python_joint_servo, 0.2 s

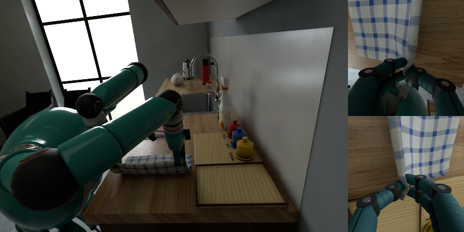R joints 128 68 -80 100 116 -80 -29, 510 -102 83, 2 27 -96, 0 96 27, 0, tips 0 -8 146, 12 4 147, -12 4 147. L joints 150 20 -81 98 -56 92 18, 283 -104 85, 1 20 -98, 1 -98 -20, 0, tips 0 7 145, 12 -6 147, -12 -5 146. Torso joints 379. Base. Camera 570 -633 456, -11 92 -37, 99 7 -11
right.servo_j([2.230, 1.184, -1.398, 1.748, 2.022, -1.389, -0.507])
right.gripper.move(0.000)
right.move_thumb(0.000, -0.008, 0.146)
right.move_index(0.012, 0.004, 0.147)
right.move_middle(-0.012, 0.004, 0.147)
left.servo_j([2.623, 0.357, -1.405, 1.718, -0.978, 1.598, 0.310])
left.gripper.move(0.000)
left.move_thumb(0.000, 0.007, 0.145)
left.move_index(0.012, -0.006, 0.147)
left.move_middle(-0.012, -0.005, 0.146)
torso.move(0.379)
base.move(0.000, 0.000, 0.000)

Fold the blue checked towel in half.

right.servo_j([2.191, 1.220, -1.414, 1.766, 1.993, -1.407, -0.543])
right.move_thumb(0.000, 0.003, 0.141)
right.move_index(0.012, -0.004, 0.143)
right.move_middle(-0.012, -0.004, 0.143)
left.servo_j([2.596, 0.281, -1.424, 1.652, -1.015, 1.557, 0.310])
left.move_thumb(0.000, -0.003, 0.141)
left.move_index(0.012, 0.002, 0.143)
left.move_middle(-0.012, 0.001, 0.143)
